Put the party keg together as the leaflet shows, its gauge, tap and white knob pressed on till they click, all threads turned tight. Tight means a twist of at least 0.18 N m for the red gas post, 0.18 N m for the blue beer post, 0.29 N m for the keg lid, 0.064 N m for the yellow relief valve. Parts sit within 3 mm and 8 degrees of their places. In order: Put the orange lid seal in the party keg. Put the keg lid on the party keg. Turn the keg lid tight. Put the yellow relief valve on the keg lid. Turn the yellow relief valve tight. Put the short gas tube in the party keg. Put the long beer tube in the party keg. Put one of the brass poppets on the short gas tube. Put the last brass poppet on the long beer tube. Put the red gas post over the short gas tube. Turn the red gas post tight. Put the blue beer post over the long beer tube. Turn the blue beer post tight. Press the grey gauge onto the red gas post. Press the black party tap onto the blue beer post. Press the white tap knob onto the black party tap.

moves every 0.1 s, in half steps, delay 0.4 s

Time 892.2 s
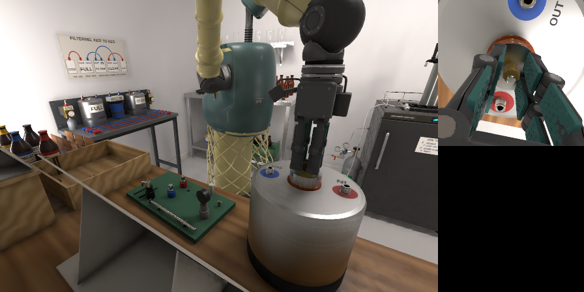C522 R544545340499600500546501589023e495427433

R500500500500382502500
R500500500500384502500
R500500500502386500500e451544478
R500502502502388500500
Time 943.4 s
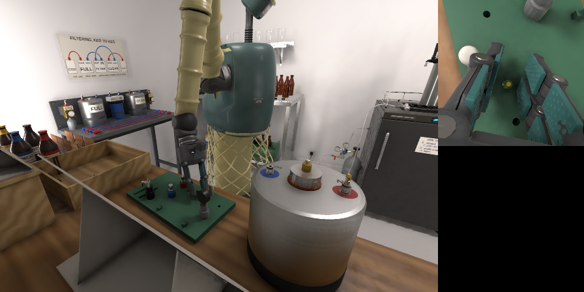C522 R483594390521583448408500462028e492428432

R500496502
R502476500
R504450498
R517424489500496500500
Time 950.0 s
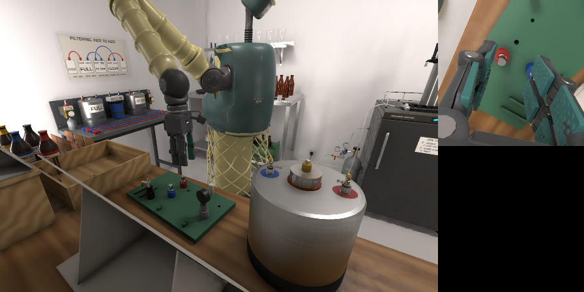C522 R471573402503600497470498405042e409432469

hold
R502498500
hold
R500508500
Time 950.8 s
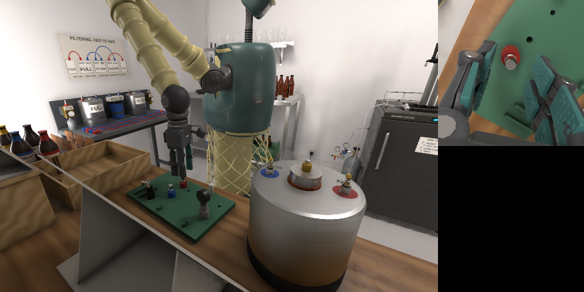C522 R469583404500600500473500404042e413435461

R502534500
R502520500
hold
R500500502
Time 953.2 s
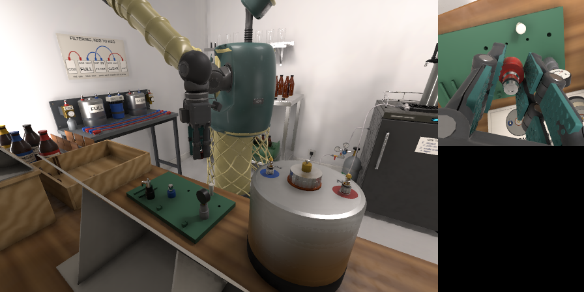C522 R488559389500600500545500411023e411438459

R577454439500438498500e552508450
R579458439500438500500
R579462439498440500500
R579464439498440500500
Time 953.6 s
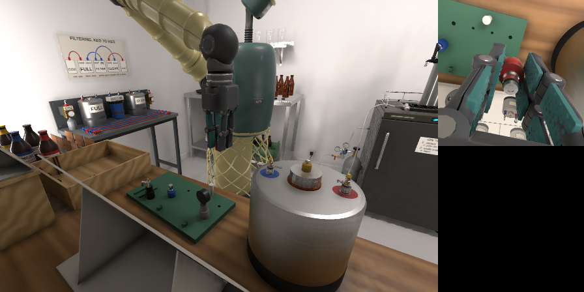C522 R503547377500600500580500440023e420439449

R579466439498440500500
R581472438498440498500
R583476438498440498500e574520453
R583480436498440500500e580522454
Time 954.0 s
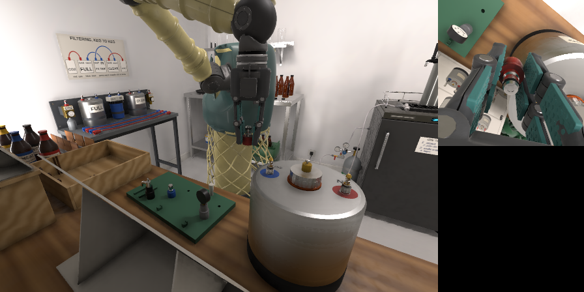C522 R520538363500600501598500482023e432441438

R583486436498440500500e582528452
R585496434498438500500e586536452
R579510437498446500500e582540456
R568528447498460500500e570548459
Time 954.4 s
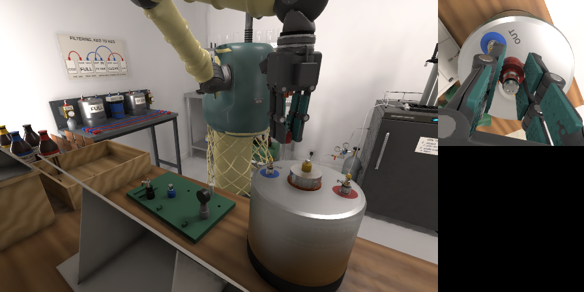C522 R538532349500600501596500527023e448445427

R550538462498476500500e540560462
R525540479498488500500e511554472
R506532490e499532486
R500516500
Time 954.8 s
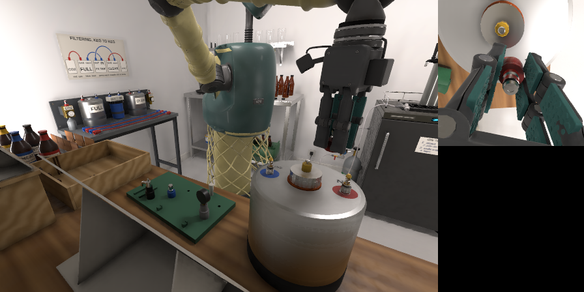C522 R555533335500600501577499564023e466453416

R500502502498500500500
R500498502
hold
R500502500
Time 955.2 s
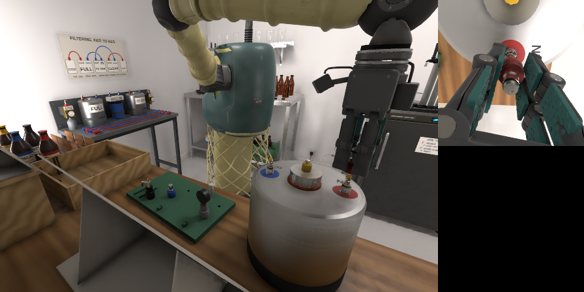C522 R560540331500600501571500570023e472463410

R500504500
R500510500
R500524500
R500532500
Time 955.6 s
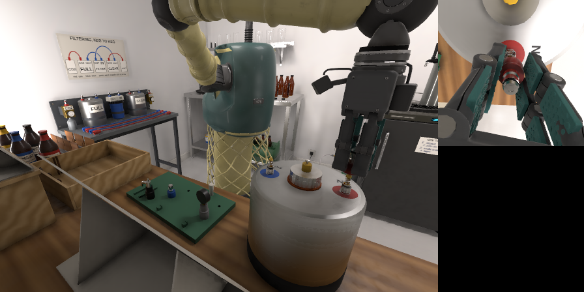C522 R560540331500600500571500570023e472463410

R500532500
R500526500
R500520500
R502516500
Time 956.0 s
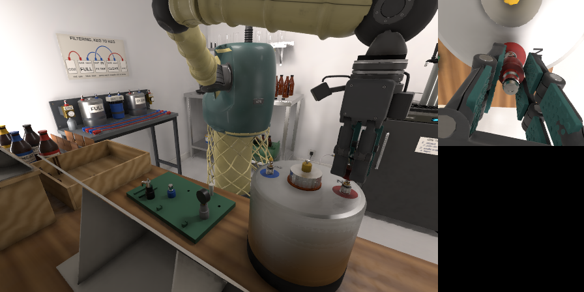C522 R560545331500600500571500570023e472466409

hold
hold
R500504500500544498500
R500504500500590498500
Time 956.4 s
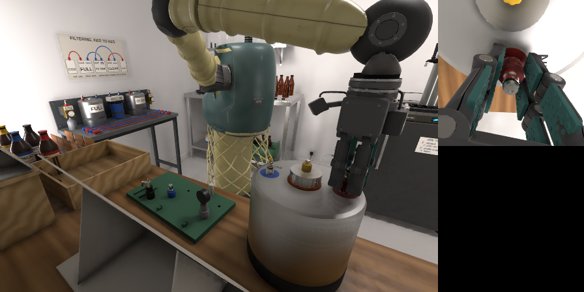C522 R560549331500600500571500570023e471467409

R500502500500606500500e518472509
R502502500500608500500
R502502500500610498500
R502502500500608498500e522472511
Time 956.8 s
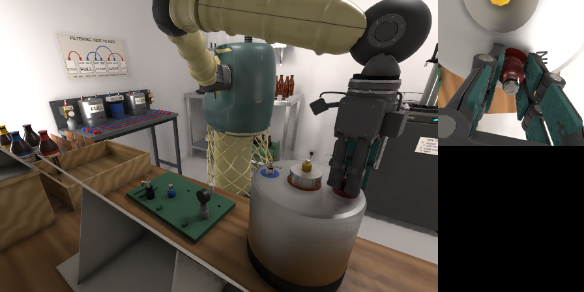C522 R560549331500600500585500553023e472467409

R502500500500606498500
R502500500500608498500e523470513
R502500500500608498500
R502500500500608498500e529468515
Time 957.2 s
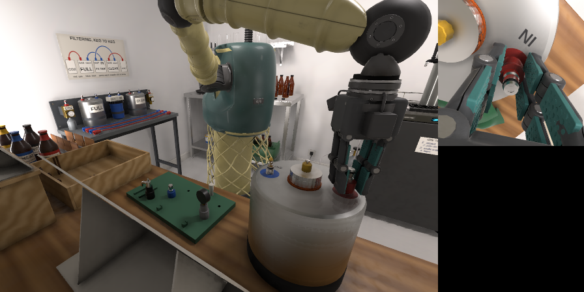C522 R560550331500600500597500475023e475461411

R502500500500612498500
R502500500500614498500
R502500500500612498500e537468520
R502500500498614498500
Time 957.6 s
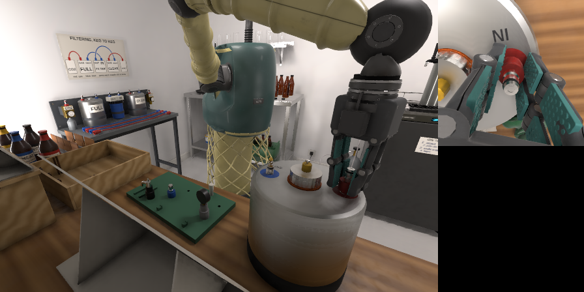C522 R560550331499600500549500413023e481455413

R504500500498616498500
R504500500500616498500e549470520
R504500500500618498500
R504500500500618498500e557472525
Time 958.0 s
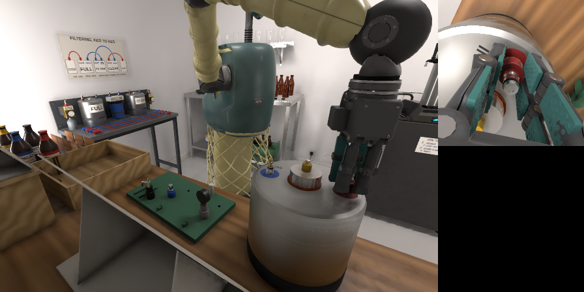C522 R560550331500600500466500406023e489448417

R504500500500618498500
R504500500500612498500
R504500500500606498500e532492511
R504498500500602498500e510498502
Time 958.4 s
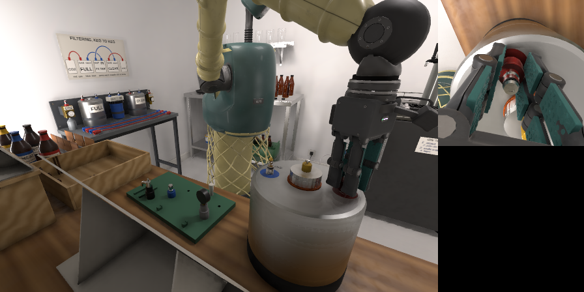C522 R559550331500600500406500466023e499442421

R504498500500602498500e500500500
R504498500500602496500e496500498
R504498500500602496500e496500498
R504498500500592496500e496500498
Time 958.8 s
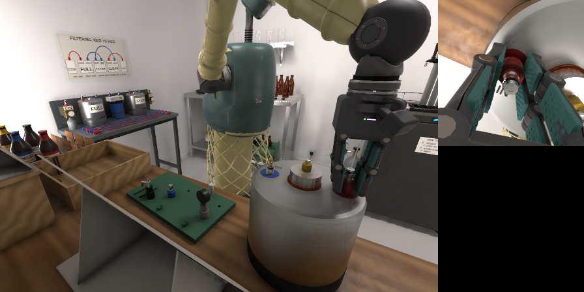C522 R559550331499600500411500546023e509438426

R504498500500556498500
Re492500498
R504498500498502498500
hold
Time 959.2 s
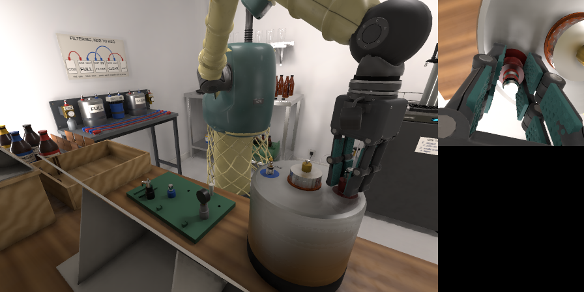C522 R559550331499600500467500594023e510438426

hold
R504498500500498498510
R504498500500498498509
hold
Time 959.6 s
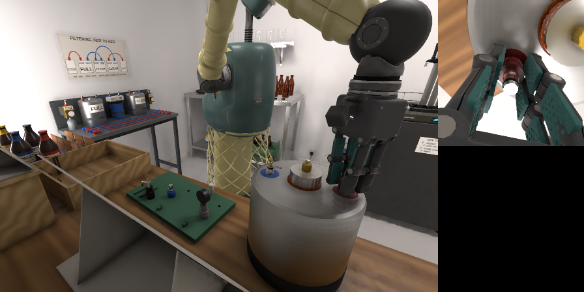C522 R559550331499600500484500599023e509438426

hold
R500500500498488500500
R500500500498448500500
R498500502500406500500
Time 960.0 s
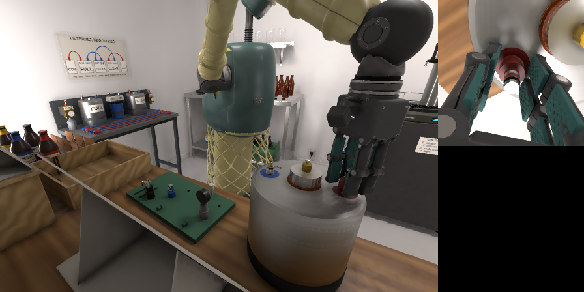C522 R560550331500600501483499599032e509438425

R496500502500388502500e445522478
R496500500500386502500
R502500502500386500500e451526478
R502500500500384500500
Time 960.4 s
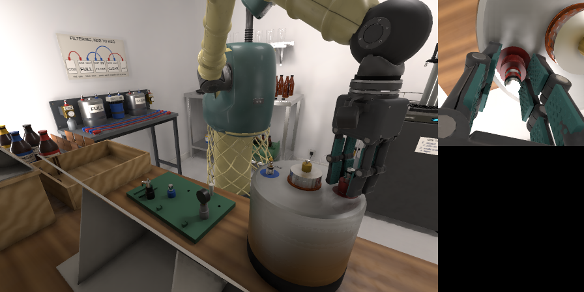C522 R560550331500600500458500591032e506439425

R500500500500384500500
R498502500500386500500e457532480
R498500500500386500500
R502500502498386500500
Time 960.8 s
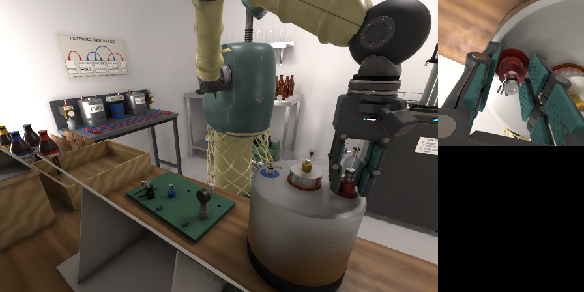C522 R560550331500600500404500528032e495444420

R502500502498388500500
R500500500500390502500e475528487
R500500500500392502500
R502500500500392500500
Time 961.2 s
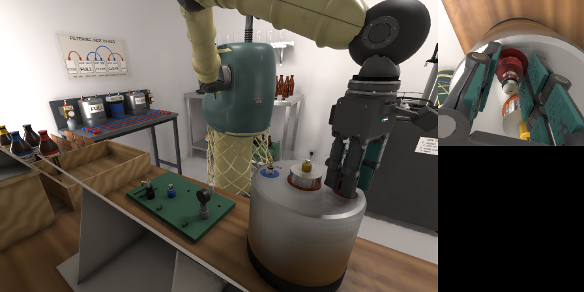C522 R560550331500600500423500436032e483452415

R500500502500392500500
R500500500500390500500e480528489
R502502502500390502500
R502500502500390502500
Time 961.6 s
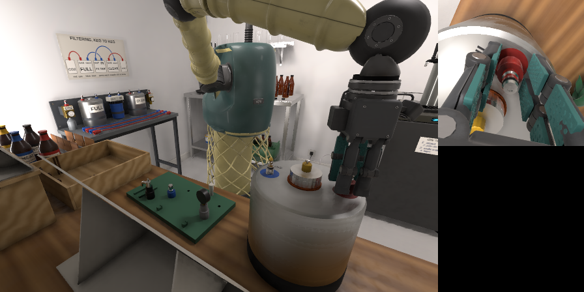C522 R560550331500600500484500401032e478457412

R500500502500392500500
R500500500500394500500
R500500500500394500500e488522493
R502500500498396500500
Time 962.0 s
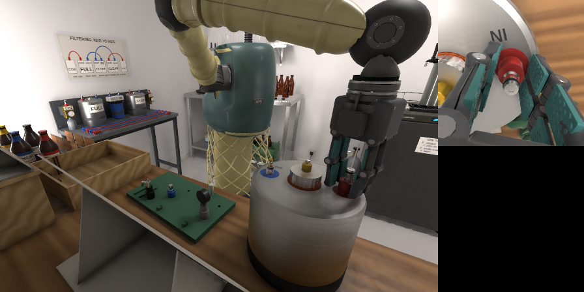C522 R560550331500600500561500421032e474464410

R502498502498412500500
R500500502500452500500
hold
R502498500500498500500
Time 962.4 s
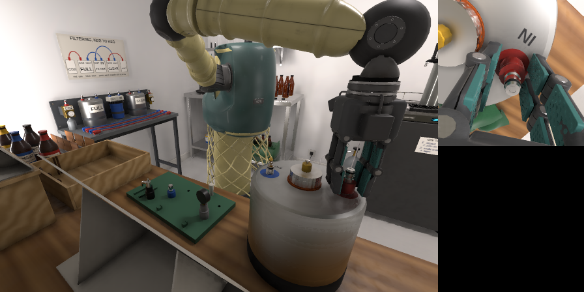C522 R560550331500600500599500489032e470470408

hold
hold
R500500500500502500480
hold
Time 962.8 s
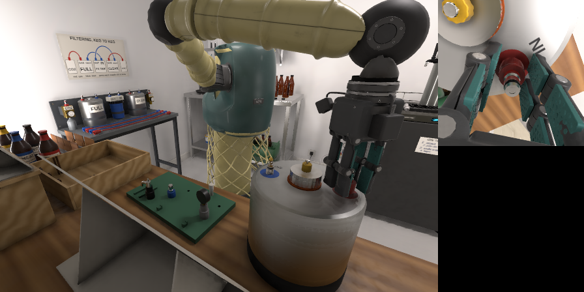C522 R560550331500600500598500520032e469472407

hold
hold
R500500500500516500500
R500500500500556500500
